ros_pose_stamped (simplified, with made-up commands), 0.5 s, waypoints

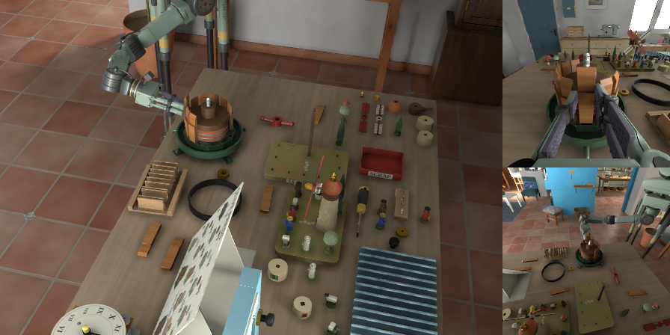R 824 -215 138, 50 83 -25, 86 -51 -1, 27. Base. Camera 2390 -493 1251, -71 24 -66, 31 95 2
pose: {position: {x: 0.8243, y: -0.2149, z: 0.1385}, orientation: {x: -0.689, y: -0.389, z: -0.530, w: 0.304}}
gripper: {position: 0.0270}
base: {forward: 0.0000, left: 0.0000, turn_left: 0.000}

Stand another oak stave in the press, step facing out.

pose: {position: {x: 0.8272, y: -0.2101, z: 0.1191}, orientation: {x: -0.691, y: -0.387, z: -0.529, w: 0.304}}
gripper: {position: 0.0172}
base: {forward: 0.0000, left: 0.0001, turn_left: 0.000}
